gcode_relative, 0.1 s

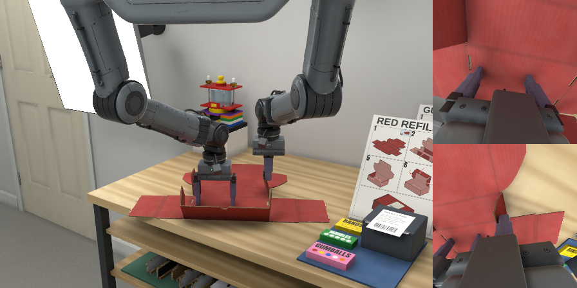R 478 -131 65, 0 0 -100, -2 -100 0, 0. L 398 26 15, 1 0 -100, -2 -100 0, 93. Base. Camera -851 -106 588, 95 10 -30, 9 -100 -2

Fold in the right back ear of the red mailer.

T1 G91 G1 X-0.1 Y7.1 Z-4.4
T2 G91 G1 X0.0 Y0.0 Z0.0 A0.0 B0.0 C0.0 S93.5
